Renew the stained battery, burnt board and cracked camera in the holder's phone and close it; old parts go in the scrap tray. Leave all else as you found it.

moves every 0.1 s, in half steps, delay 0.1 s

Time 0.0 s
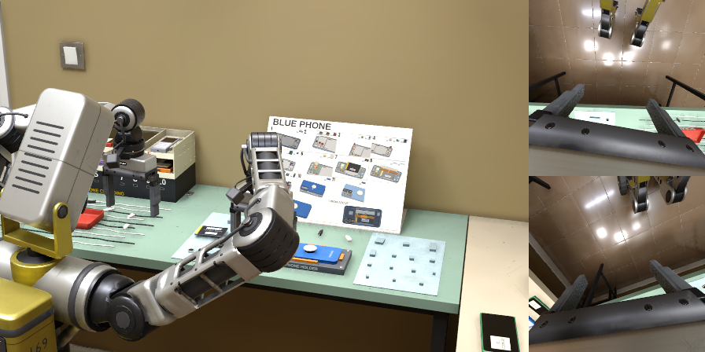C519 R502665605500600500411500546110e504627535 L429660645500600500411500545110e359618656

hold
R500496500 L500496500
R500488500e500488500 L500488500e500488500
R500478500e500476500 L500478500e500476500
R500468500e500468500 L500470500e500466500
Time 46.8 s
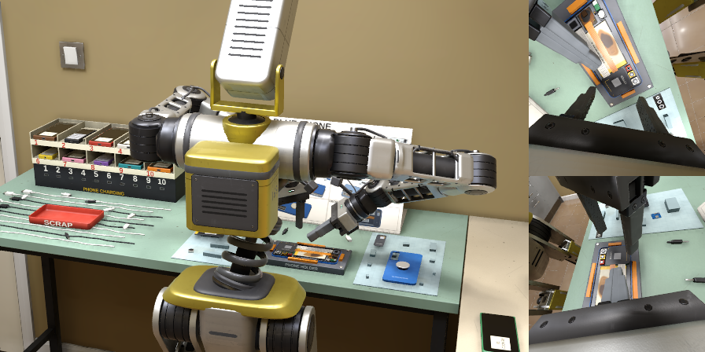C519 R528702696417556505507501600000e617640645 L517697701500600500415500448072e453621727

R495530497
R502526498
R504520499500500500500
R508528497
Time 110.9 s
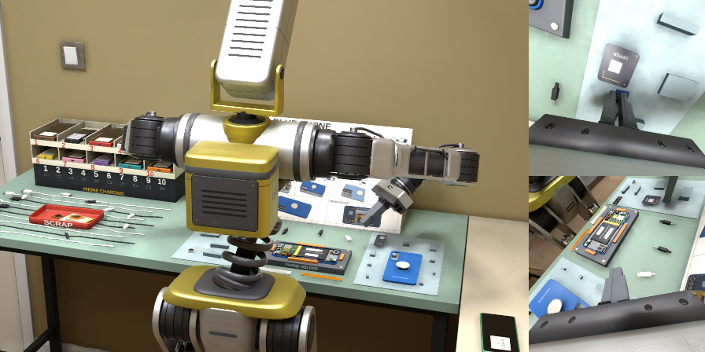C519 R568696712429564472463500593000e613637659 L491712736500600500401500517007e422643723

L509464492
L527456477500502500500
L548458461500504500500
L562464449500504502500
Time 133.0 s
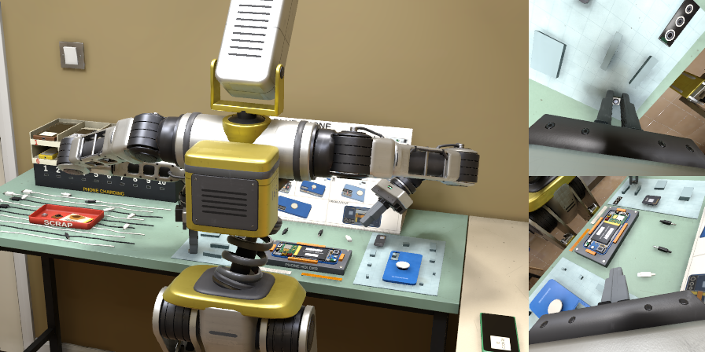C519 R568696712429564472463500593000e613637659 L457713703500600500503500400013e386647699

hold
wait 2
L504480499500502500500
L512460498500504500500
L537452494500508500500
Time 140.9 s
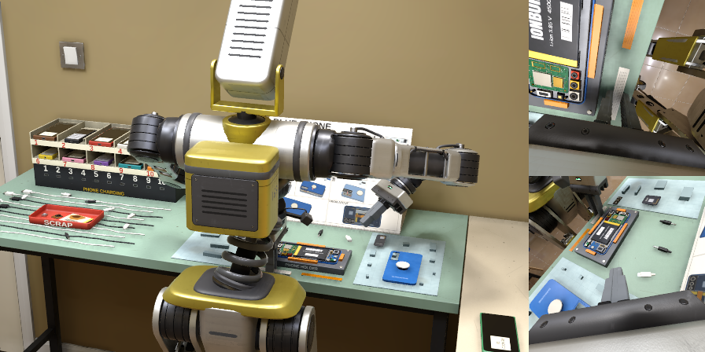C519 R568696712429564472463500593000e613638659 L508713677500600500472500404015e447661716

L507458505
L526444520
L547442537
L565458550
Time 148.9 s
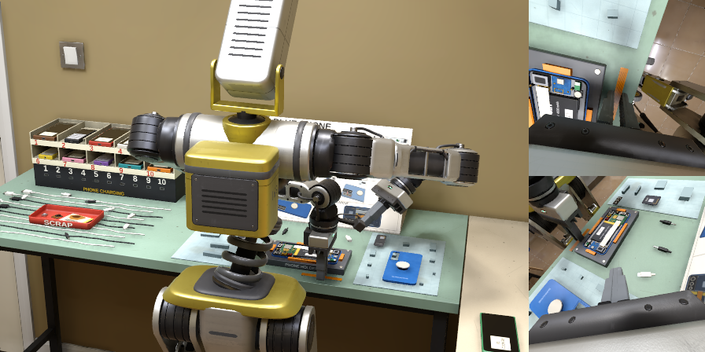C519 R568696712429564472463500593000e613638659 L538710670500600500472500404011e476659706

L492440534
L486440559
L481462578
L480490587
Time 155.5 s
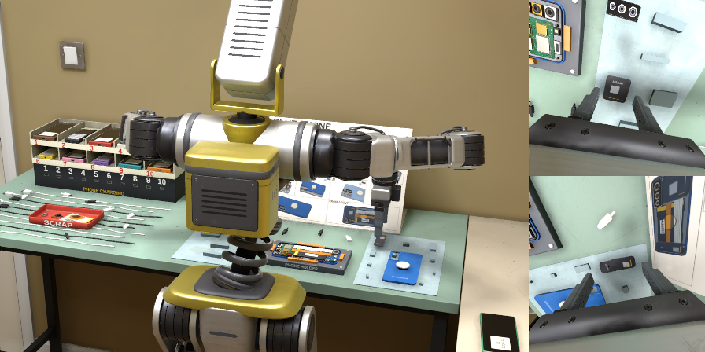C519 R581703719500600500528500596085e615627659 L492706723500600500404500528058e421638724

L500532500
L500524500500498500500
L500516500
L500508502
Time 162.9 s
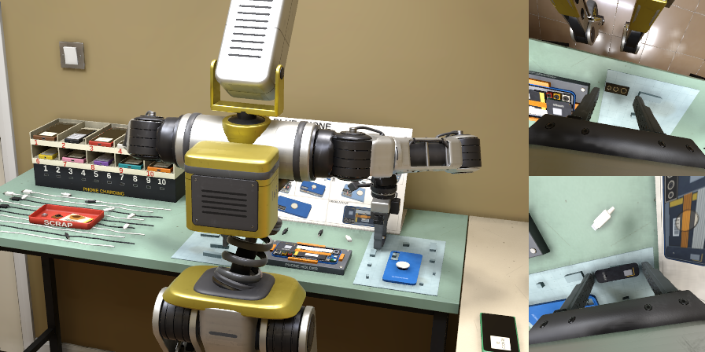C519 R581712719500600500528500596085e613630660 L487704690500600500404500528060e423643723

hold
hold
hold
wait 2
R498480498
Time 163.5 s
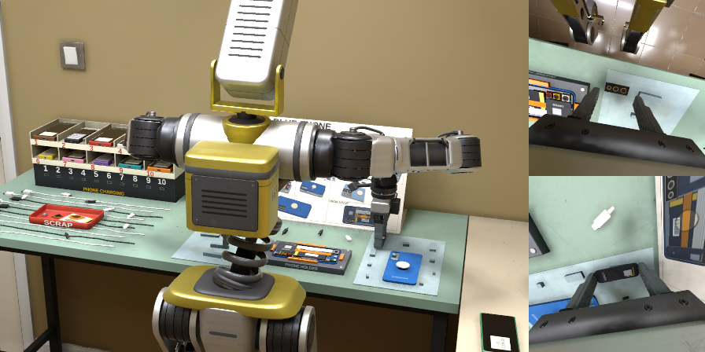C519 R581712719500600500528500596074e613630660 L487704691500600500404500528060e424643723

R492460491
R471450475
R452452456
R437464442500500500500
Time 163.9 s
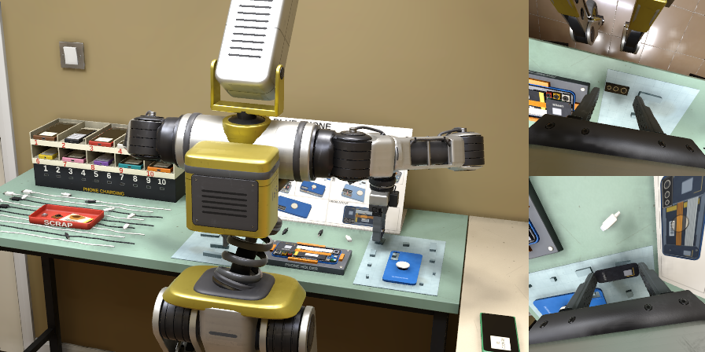C519 R575702714500600500528500596074e615627657 L488704691500600500404500528060e424642723

R428478435
R424494434
R423504432
R428506435e490504522
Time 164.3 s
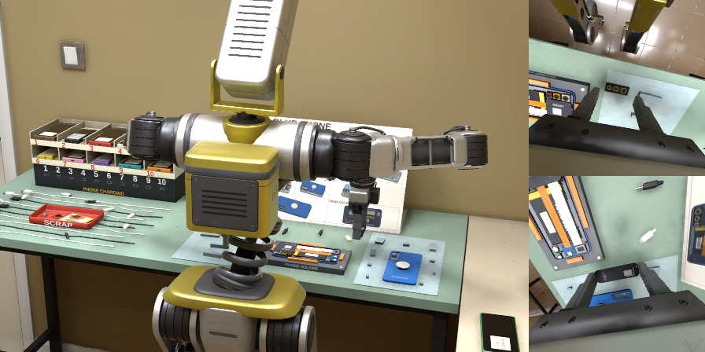C519 R560699701500600500528500596074e615627658 L487704691500600500404500528060e424643723

R435506442
R452504458
R469504471
R483502485
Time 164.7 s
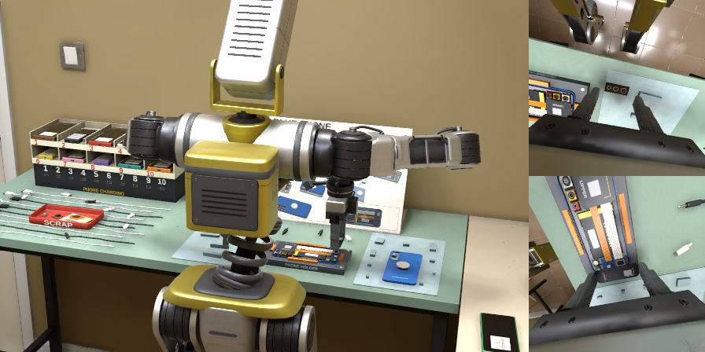C519 R548700690500600500528500596074e612629663 L487704691500600500404500528060e424642723

hold
hold
hold
hold
R500512502
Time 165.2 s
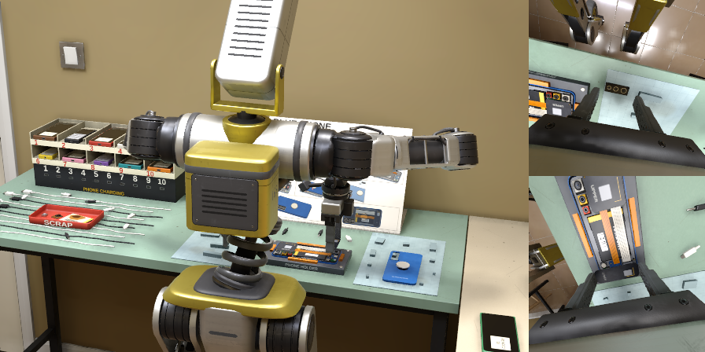C519 R546700688500600500528500596074e612629663 L487704691500600500404500528060e424642723

R500522502
R500528500
R502526500
R502520500
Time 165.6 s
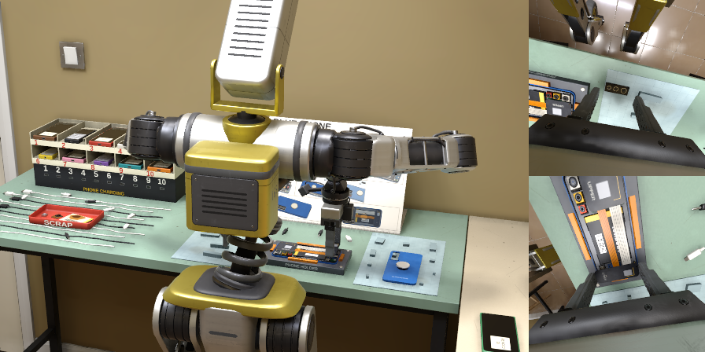C519 R547705689500600500528500596074e612632663 L487704691500600500404500528060e424642723

R500512500
hold
R500502500
hold
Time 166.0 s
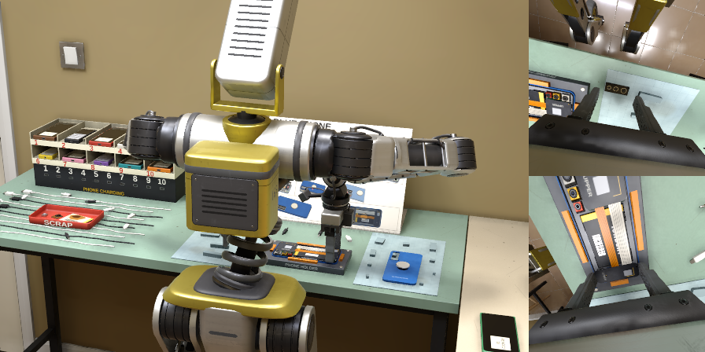C519 R547707689500600500528500596074e611633663 L487704691500600500404500528060e424642723

R500502500500500500510
R500500500500500500506
hold
hold
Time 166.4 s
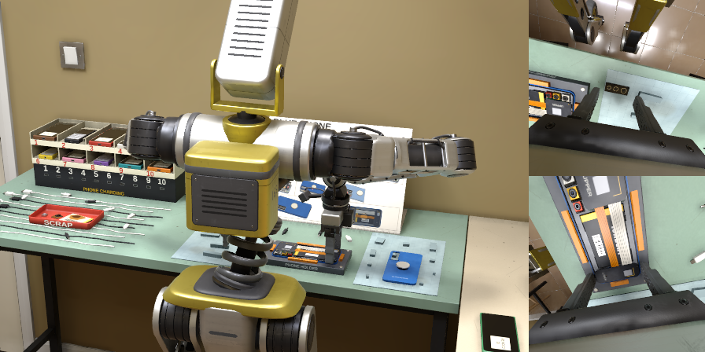C519 R547708689500600500528500596080e611633663 L487704691500600500404500528060e424642723

hold
R500494500
R500488500
R500490500
hold
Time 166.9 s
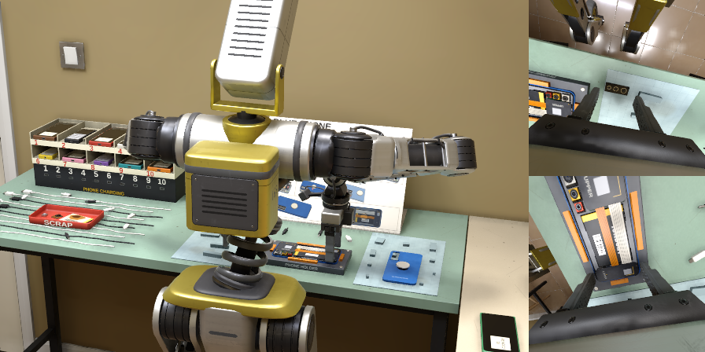C519 R547706689500600500528500596080e612632663 L487704691500600500404500528060e424642723

R500498500
R500498500500500500460
R500500500500500500460
R500502500500500500460
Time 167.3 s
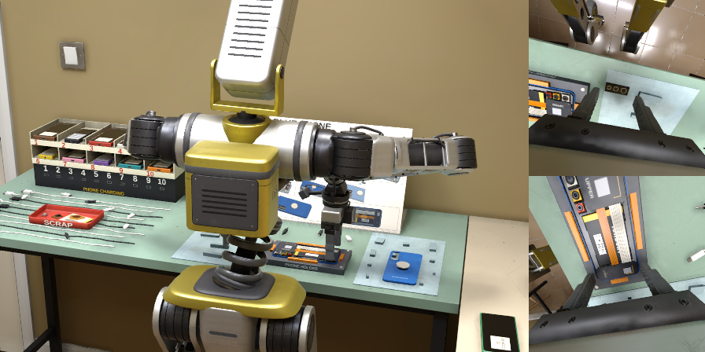C519 R547706689500600500528500596050e612632663 L487704691500600500404500528060e424642723

R500502500500500500460
R500500500500500500460
hold
R500500500
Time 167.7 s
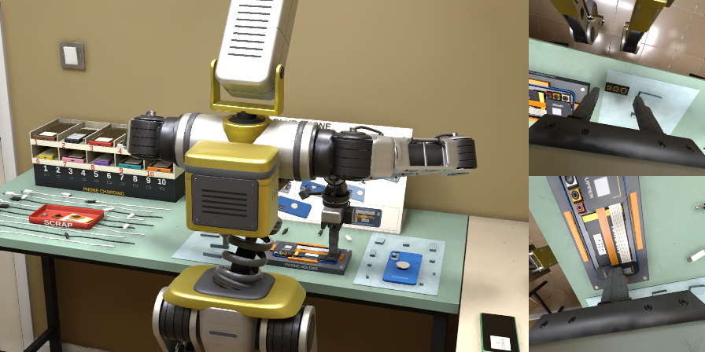C519 R547706689500600500528500596000e612632663 L487704691500600500404500528060e424642723

R500508500
R500514500
R500516500
R500518500
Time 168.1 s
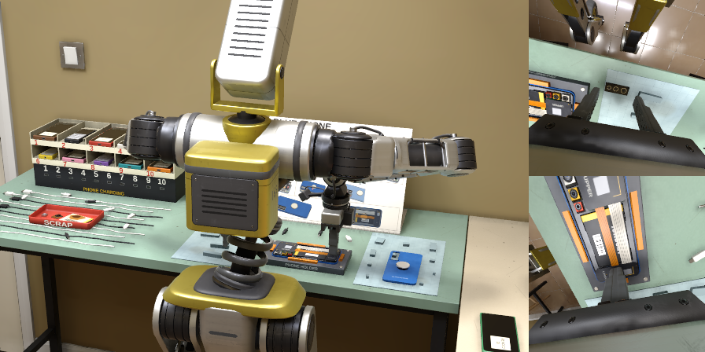C519 R547707689500600500528500596000e611633663 L487704690500600500404500528060e424642723

R500520500
R500522500
R500524500
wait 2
R500506500
R500488500500498500540
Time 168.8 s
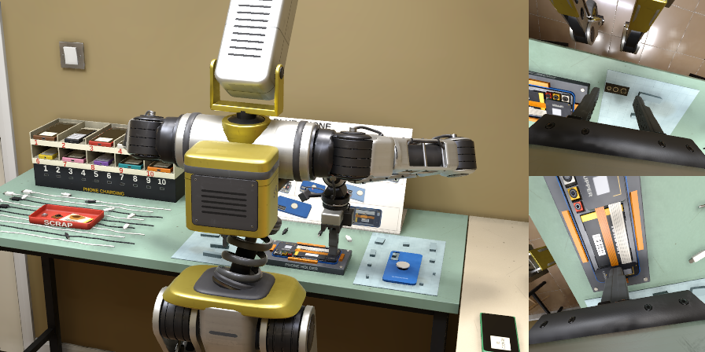C519 R547707689500600500528500596000e611633663 L487704690500600500404500528060e424643723

R508472499500492500540
R519468495500484500538
R547478488500468500500
R572488483500456500500
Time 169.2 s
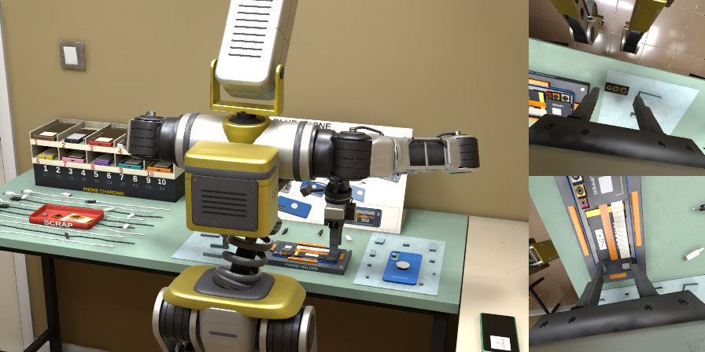C519 R550702688500600500518500598050e615629657 L487704691500600500404500528060e424642723

R588494479500448500500
R592498478500444500500
R591502476500444500500
R592504478500444500500
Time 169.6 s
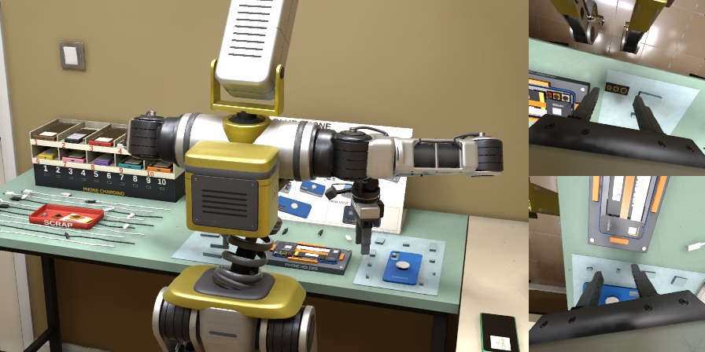C519 R572701682500600500474499596050e622625634 L487704691500600500404500528060e424642723

R582504482500450500500
R566502484498458498500
R549502490500474498500
R533502492500488500500
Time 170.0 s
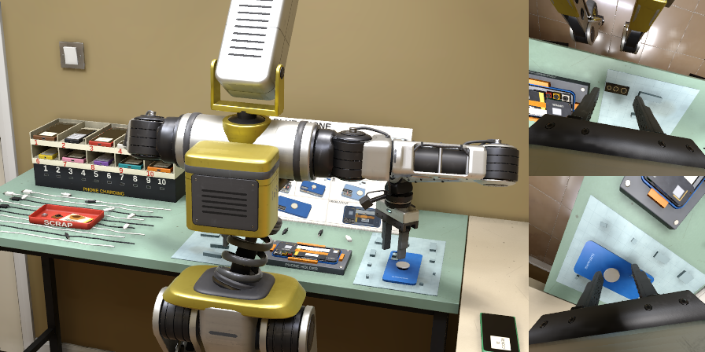C519 R586701679500600500447500585050e622623620 L487704691500600500404500528060e424642723

R515502495
hold
R500500500
hold
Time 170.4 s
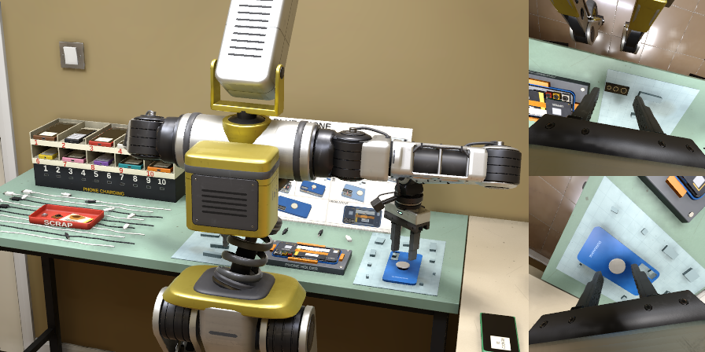C519 R589702678500600500445500583050e621623618 L487704691500600500404500528060e424642723

R500502500
R500512502
R500524502
R500530502
R502530500
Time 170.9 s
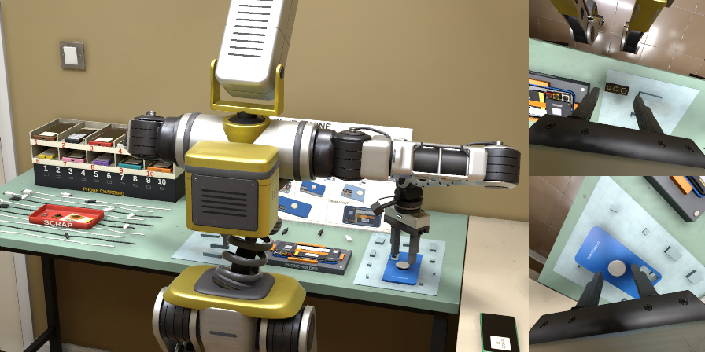C519 R589706678500600500445500583050e622624620 L487704691500600500404500528060e424642723

R500522500
R500514500
R500508500
R500504500
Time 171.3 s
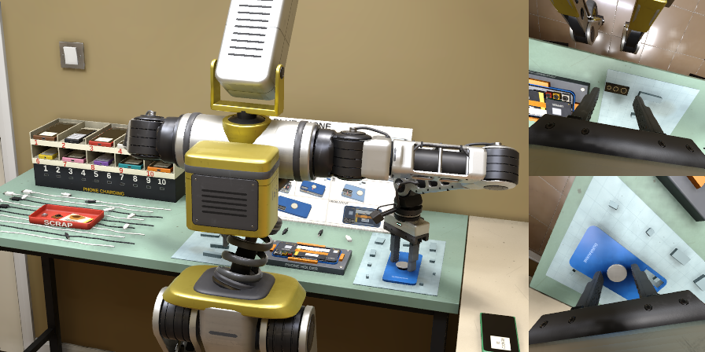C519 R589710678500600500445500583050e622625621 L487704691500600500404500528060e424642723

R500502500
hold
R500500500500500500474
hold
hold
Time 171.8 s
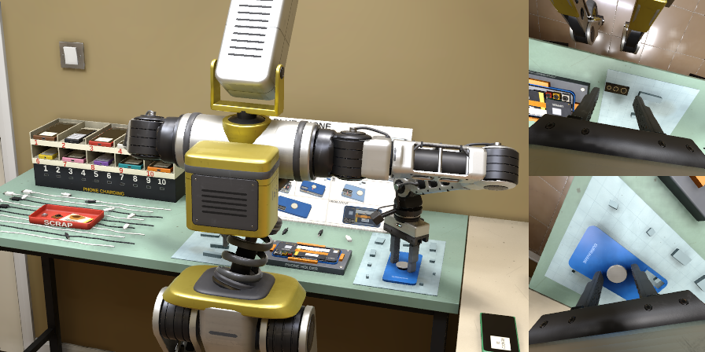C519 R589710678500600500445500583032e622625621 L487704691500600500404500528060e424642723

hold
hold
R500500500500500500492
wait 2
R498480500
R494462501
R487462504500488500500
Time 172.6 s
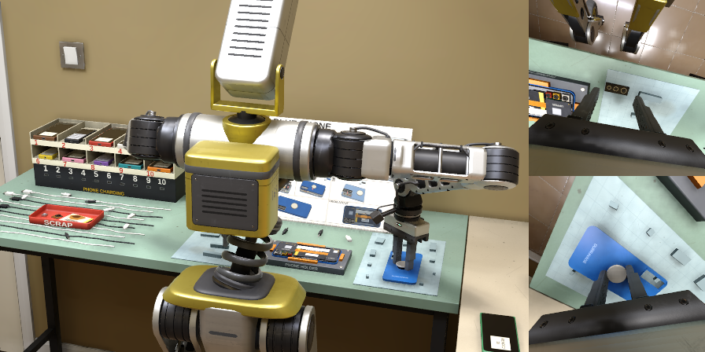C519 R589707679500600500445500583032e622624620 L488704691500600500404500528060e424642723

R473468507500472500500
R453472512500456500500e503496538
R436476515500444500500e502494557
R424482519500436500500e499494575
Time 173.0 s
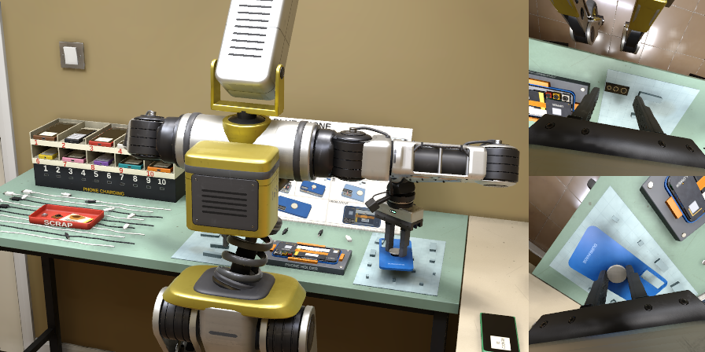C519 R579699681500600500422500562032e622623627 L487704691500600500404500528060e424642723

R418488518500432500500
R418492520500432500500
R416498521500432500500
R416502521500434500500
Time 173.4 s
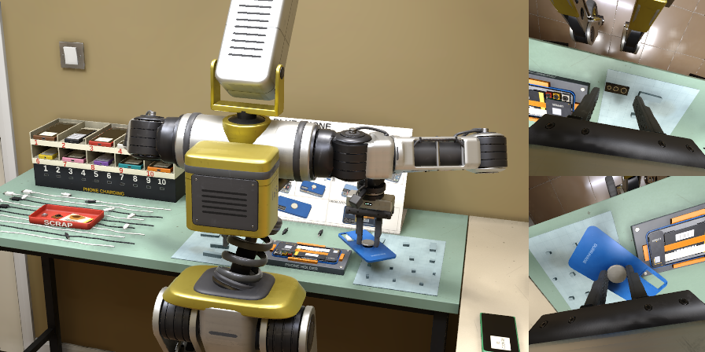C519 R561698686501600500401501514032e619623648 L488704691500600500404500528060e424642723

R418502520500434502500
R418502520500432502500
R420502520500436500500e447496590
R432502516500446500500
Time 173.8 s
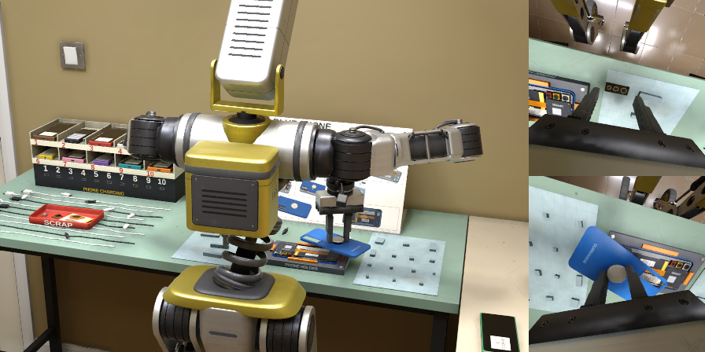C519 R543698690501600500407501463032e609624670 L488704691500600500404500528060e424642723

R447502511500458500500
R461502511500474502500
R471502507500490502500
R484500503500498500500
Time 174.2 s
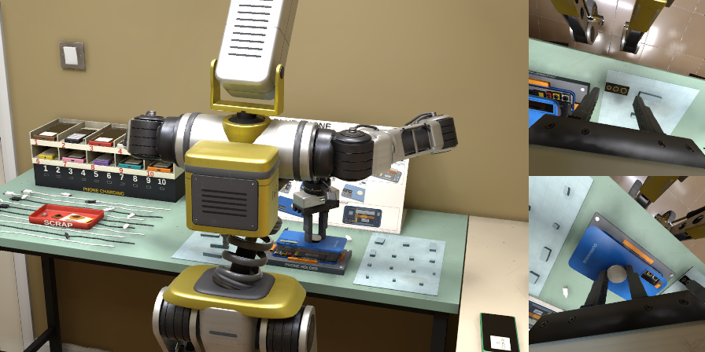C519 R534699692500600500417500444032e601624679 L487704691500600500404500528060e424642723

R496500501
hold
hold
R500510500
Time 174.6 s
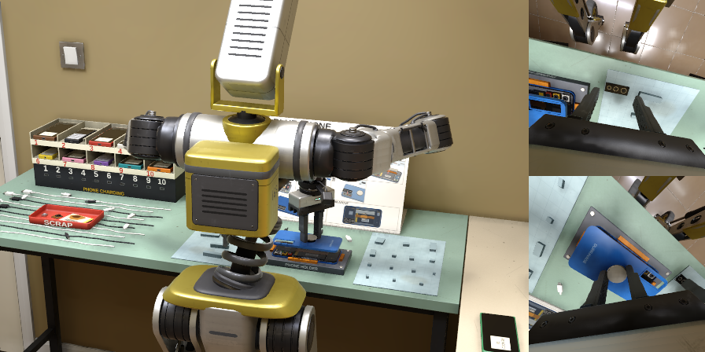C519 R532699693500600500417500444032e601624679 L488704691500600500404500528060e424642723

R500522500
R500526500
R500526500
R500520500
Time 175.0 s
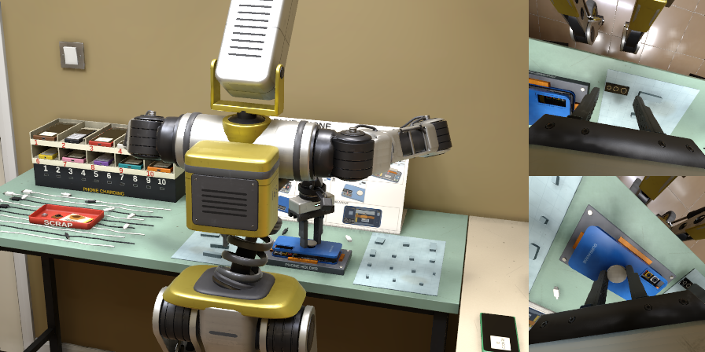C519 R532704693500600500417500444032e600627679 L487704691500600500404500528060e424642723

R500510500
R500504500
R500504500
hold
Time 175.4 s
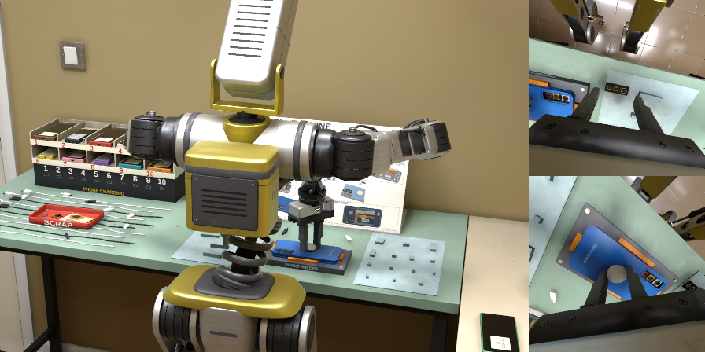C519 R532706693500600500417500444032e600628680 L487704691500600500404500528060e424642723

R500500500500500500510
R500500500500500500509
hold
hold
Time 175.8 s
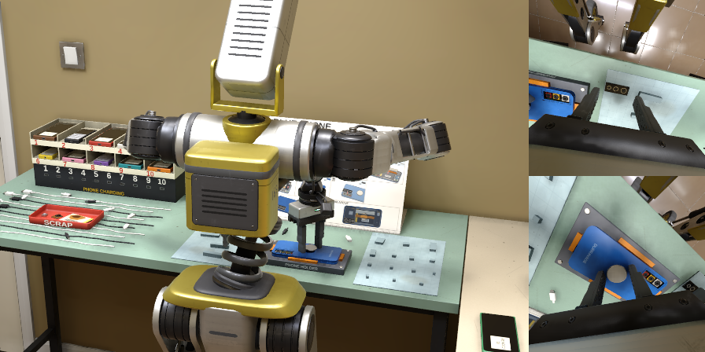C519 R532706693500600500417500444041e600628680 L487704691500600500404500528060e424642723

R500502500
R500508500
R500514500
R500516500
R500522500
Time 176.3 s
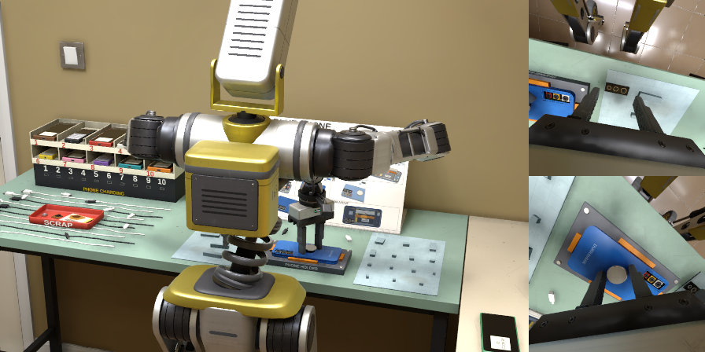C519 R532707693500600500417500444041e600629679 L487704690500600500404500528060e424642723

R500526500
R500526500
R500528500
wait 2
R500506500 L501512504
R500486500 L501526504
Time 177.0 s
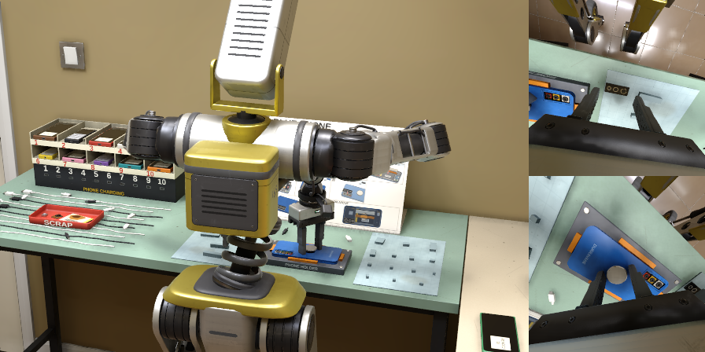C519 R532707693500600500417500444041e600629679 L487704690500600500404500528060e424643723

R500470500 L498532502
R502462500500502500500 L500532500
R520462499500514500500 L500524500
R542462499500530500500 L500514500
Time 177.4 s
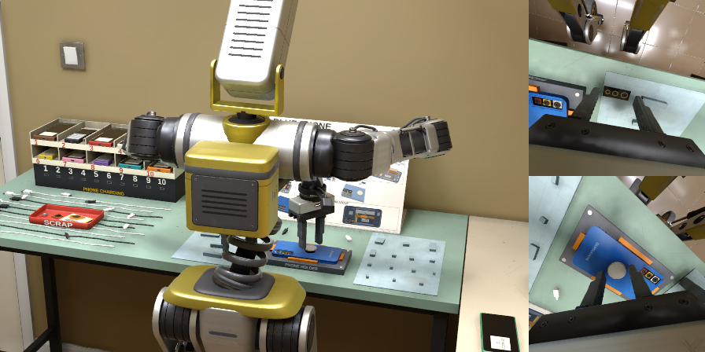C519 R533701693500600500416500446041e602625677 L487711691500600500404500528060e423646722

R569464498500544500500 L500508498
R589466497500554500540 L500504500
R599468495500558500540 L500502500
R601472497500560500540 L500502500500500500485
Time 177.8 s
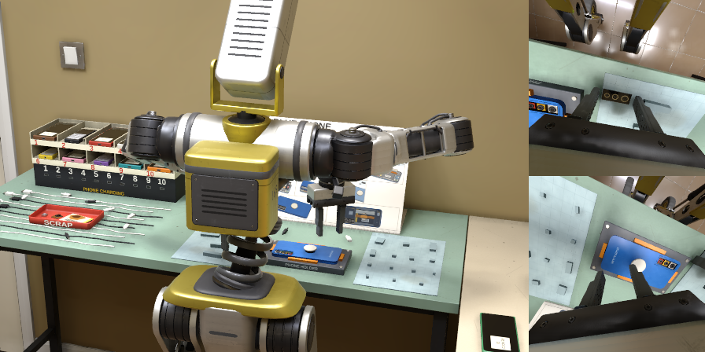C519 R550693692500600500402500479074e615621659 L487713691500600500404500528060e423647722

R597476497500556500519
R589478497500550498500
R567482499500538498500
R543490501500526500500
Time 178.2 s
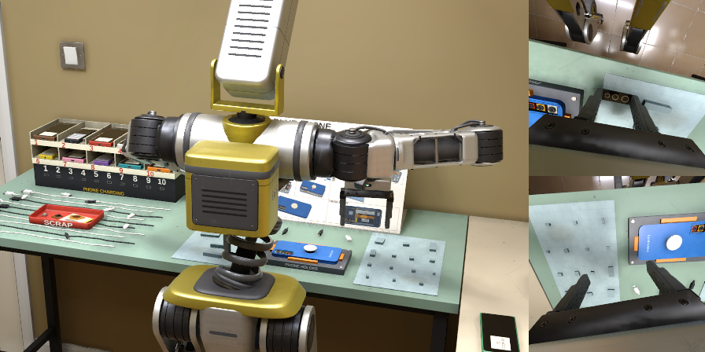C519 R570687691500600500402500519100e621620640 L487713691500600500404500528049e423647722

R522496500500514500500
hold
hold
hold
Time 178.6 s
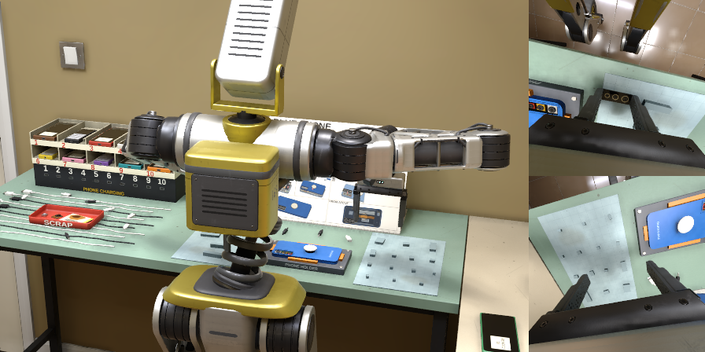C519 R574686691499600500404499528100e621620637 L487713691500600500404500528049e423647722

L502482500
R500500500 L506462501
L524448500
L545444500
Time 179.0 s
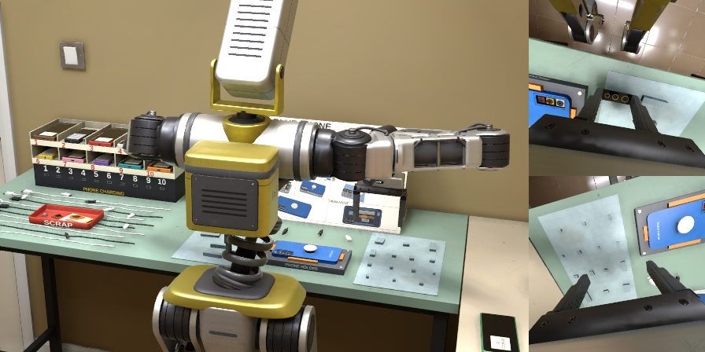C519 R574686691500600500404500528100e621620637 L490706691500600500404500528049e426644723

L567456501
L582474502
L584490502
L577500501
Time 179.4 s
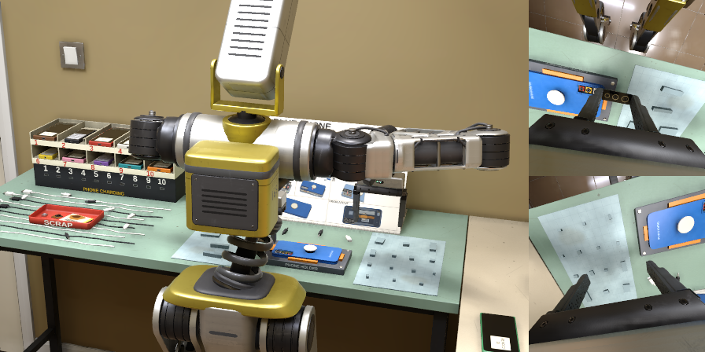C519 R574686691500600500404500528100e621620637 L506699691499600500404500528049e443642725

L559502500
L536502500
L516502501
hold
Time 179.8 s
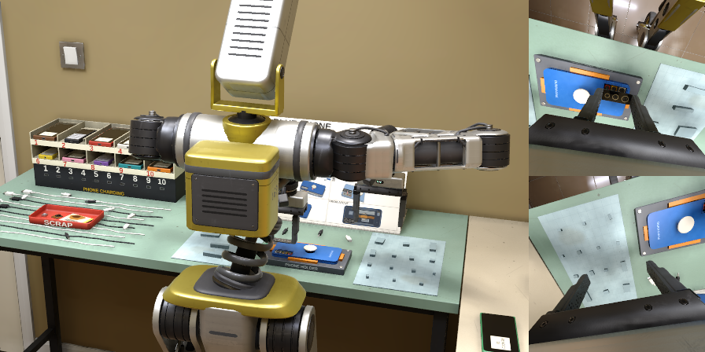C519 R574686691500600500404500528100e621620637 L516699691500600500404500528049e452642724

L500500500
hold
L500502500
L500512500
L502522500500498500500
L502526500
